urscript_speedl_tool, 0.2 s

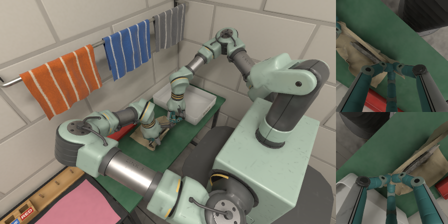R 13 714 629, -9 99 -11, -95 -6 32, 1, tips 0 -9 142, 7 2 142, -8 2 142. L -78 710 506, 11 98 13, 49 6 -87, 0, tips 0 9 143, 4 -2 141, -6 -5 143. Base. Camera 1625, -2 72 70, 100 3 0

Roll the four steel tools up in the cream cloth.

speedl(in_tool([0.000, 0.000, 0.000, 0.00, 0.00, 0.00]), a=5) # right
rq_move(214) # right
set_thumb([0.000, 0.000, 0.000]) # right
set_index([0.000, 0.000, 0.000]) # right
set_middle([0.000, 0.000, 0.000]) # right
speedl(in_tool([0.000, 0.000, 0.000, 0.00, 0.00, 0.00]), a=5) # left
rq_move(204) # left
set_thumb([0.000, 0.000, 0.000]) # left
set_index([0.000, 0.000, 0.000]) # left
set_middle([0.000, 0.000, 0.000]) # left
set_base([0.000, 0.000, 0.00])
